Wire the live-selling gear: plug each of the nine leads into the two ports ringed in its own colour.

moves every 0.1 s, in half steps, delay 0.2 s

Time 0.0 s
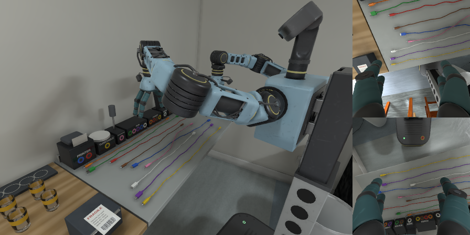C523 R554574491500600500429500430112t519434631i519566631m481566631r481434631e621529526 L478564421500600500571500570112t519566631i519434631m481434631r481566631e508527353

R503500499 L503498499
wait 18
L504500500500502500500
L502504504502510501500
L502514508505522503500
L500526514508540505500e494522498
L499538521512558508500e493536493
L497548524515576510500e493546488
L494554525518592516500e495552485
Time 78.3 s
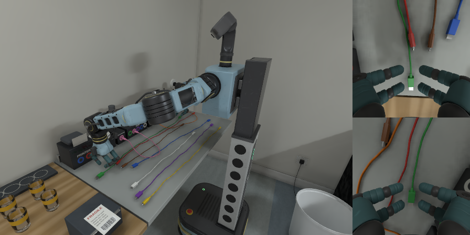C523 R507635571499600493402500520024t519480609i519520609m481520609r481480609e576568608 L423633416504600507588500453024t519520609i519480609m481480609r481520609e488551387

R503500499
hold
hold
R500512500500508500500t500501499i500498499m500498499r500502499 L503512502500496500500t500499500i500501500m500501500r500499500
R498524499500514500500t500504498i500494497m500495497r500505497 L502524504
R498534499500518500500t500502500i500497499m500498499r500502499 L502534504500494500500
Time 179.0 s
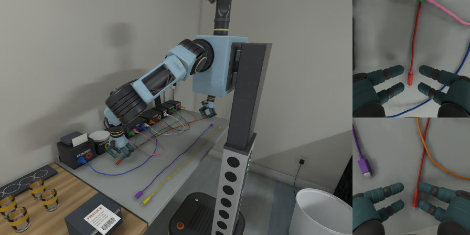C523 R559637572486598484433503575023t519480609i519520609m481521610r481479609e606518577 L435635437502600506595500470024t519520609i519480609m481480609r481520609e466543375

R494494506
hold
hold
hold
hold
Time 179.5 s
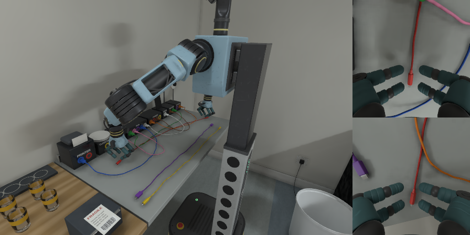C523 R557635573495600496434500575024t519480609i519520609m481521610r481480609e605519578 L435635437502600506595500470024t519520609i519480609m481480609r481520609e466543375

R498512503500512500500t500501499i500498499m500498499r500502499 L502512501500506500500t500499499i500502499m500502499r500498499
R494524506500522500500t500504498i500495497m500494497r500505497 L502524504502512501500t500497498i500505497m500505497r500495497
R493534507500526500500t500501499i500498499m500498499r500502499 L504534505502514501500t500499500i500502499m500502499r500498499
R496536507500522500500t500503499i500495498m500495498r500505498 L504536505500512500500t500497499i500505498m500504498r500495498
R498532503500514500500t500501500i500499500m500499500r500501500 L503534502500508500500t500500501i500500501m500500501r500499501
R499526502t500503499i500496498m500495498r500504498 L503526499t500497499i500504499m500504499r500496499
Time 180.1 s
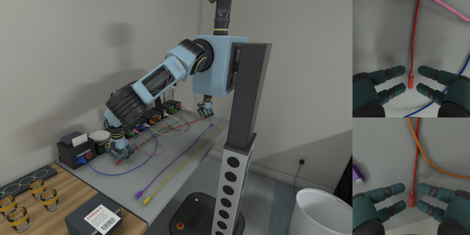C523 R556639574495600496442500582019t519482608i519517607m481517608r481483608e603522579 L435639438503600507594500465019t519518608i519483607m481483607r481517608e466546377

R500516500500504500500t500499502i500501502m500501502r500498502 L501516498t500500501i500498502m500499502r500502502
Rt500499501m500502502 L501508498
hold
Rt500505500i500496501m500498503r500502503 Lt500496501i500504501m500503503r500498503
L501506498500500500500m500503502r500497502
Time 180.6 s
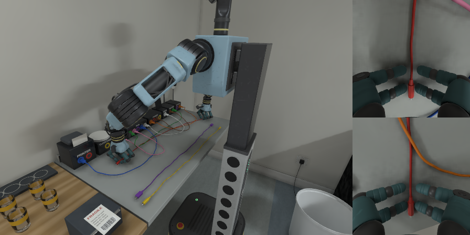C523 R556642574495600496446500584016t519483609i519516608m481514607r481486607e601524579 L435642438502600506593500462017t519517609i519484609m481485607r481514607e467547378

Ri500495500m500497502r500503502 Lt500495500i500505500
Rt500505500i500495500m500502502r500498502 Lt500495500i500505500m500499502r500502502
Rt500505500i500495500 Lt500495500i500505500m500498502
Rt500505500i500495500 Lt500495500i500505500
Rt500505500i500495500r500498502 Lt500495500i500505500
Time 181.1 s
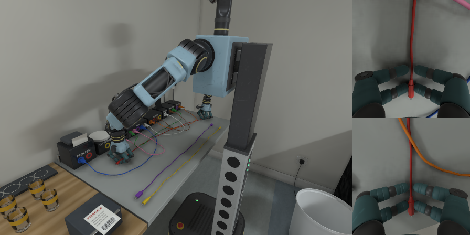C523 R556642574495600497447500585004t519490609i519510609m481512607r481487607e601524579 L435642438502600506593500462005t519510609i519490609m481488607r481512607e466548379

Rt500505500i500495500 Lt500495500i500505500
Rt500501500i500497500 Lt500497500i500505500
Rt500502498i500496497m500498500r500502500 Lt500498498i500503497m500501500r500499500
Rt500505495i500492494m500494497r500506497 Lt500496496i500507495m500505498r500495498
Rt500507494i500489492m500491495r500509495 Lt500493494i500510492m500509495r500491495
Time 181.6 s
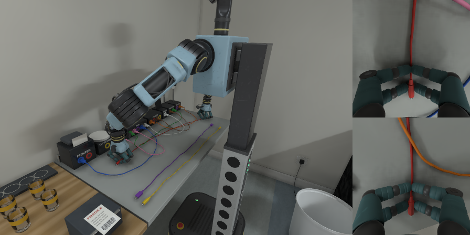C523 R556642574495600496447500585000t519494610i519508610m481513607r481487607e601524579 L435642438502600507593501462000t519507610i519492610m481487608r481513608e467547378

Rm500492496r500508496
Ri500490493
Rt500506496 Li500510493
hold
hold
hold
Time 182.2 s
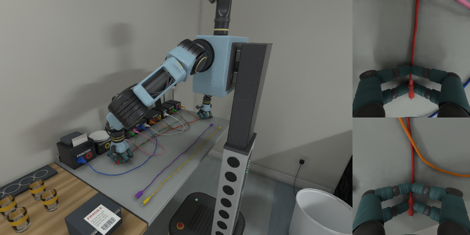C523 R556643574495600496447500585000t519494609i519507609m481511606r481489606e601524579 L435642438502600506593500462000t519506609i519493609m481489606r481511606e467548378

R506488494 L504496498
R509470489 L504484498
R522450473499494502500 L504470498
R536438452499488502500 L503458495500502500500r500493496
R558438423500480500500 L508454491500508500500
R573444404500474500500 L514452485500514500500
R576452399500472500500e547450471 L519456481500522500500
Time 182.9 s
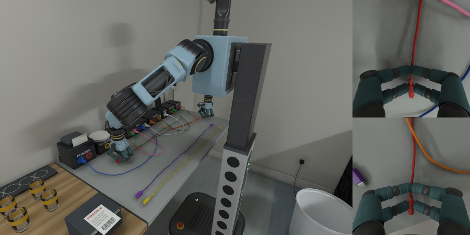C523 R559635570494600496444500583000t519494609i519507609m481511607r481489607e607517577 L436638438502600506592500462000t519506609i519493609m481489607r481511607e466545376

R566460404500470500500 L521462478500528500500
R520472425500464500500 L510470480500536500500
R469484445498456499500 L499480483500546500500
R422492459498444499500 L485484486500558500500
R392494464498432499500 L476486485498568499500
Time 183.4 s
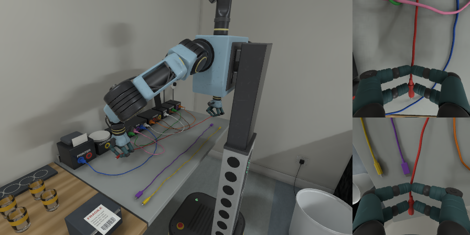C523 R570627552496600496428500569000t519494609i519507609m481511607r481489607e613511574 L439630435503600506584501446000t519506609i519493609m481489607r481511607e467539372

R381496464500426500500 L471484482497574501500
R374496463500422500500 L471484482497578501500
R373496464500422500500 L470484481499578502500
R373496464502420501500 L471486479499578502500
R372496466501422503500 L468492480499572502500
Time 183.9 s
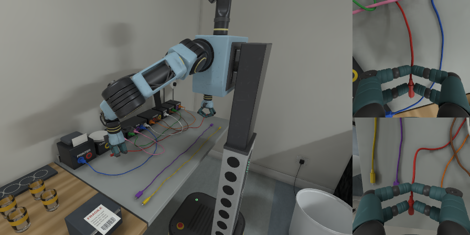C523 R549626545499600494404501529000t519494609i519507609m481511607r481489607e599525580 L434627432505600503551500414000t519506609i519493609m481489607r481511607e466537372

R370498469501422503500 L467498481499568502500
R366502469501422503500e367554500 L469504482499564502500
R363508469502422501500 L469508482501562503500
R358510469502422501500 L469512482501560503500
R357512471502424501500 L469512482501558503500
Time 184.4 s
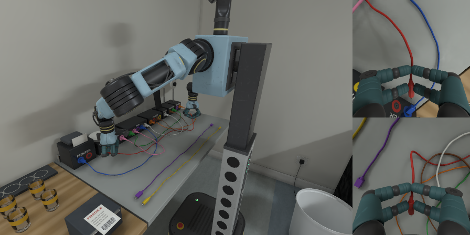C523 R523626539502600494403500476000t519494609i519507609m481511607r481489607e575538582 L427627428505600500505500400000t519506609i519493609m481489607r481511607e465537373

R355512471501424503500 L468512484499558502500e490506515
R357514475501424503500 L466514486499558502500e489504517
R363518481501428503500 L463518491501554503500
R373522490501436503500 L460522496502548501500
R396528503501452503500 L456528505502538501500
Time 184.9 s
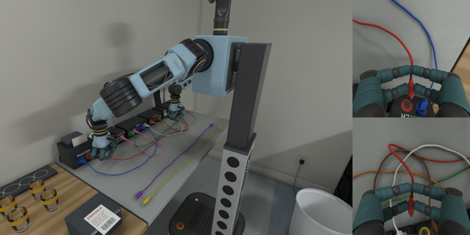C523 R495629534504600496428501431000t519494609i519507609m481511607r481489607e548543574 L420630425503600499466500406000t519506609i519493609m481489607r481511607e463538375

R422530514501466503500 L458530514499528502500
R454524516 L470522514499516502500
hold
hold
R501502503501498503500
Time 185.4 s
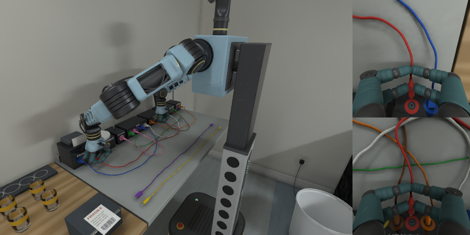C523 R477634535505600498450501413000t519494609i519507609m481511607r481489607e537546566 L412635426503600499446501416000t519506609i519493609m481489607r481511607e461542382

L502498501
hold
hold
hold
hold
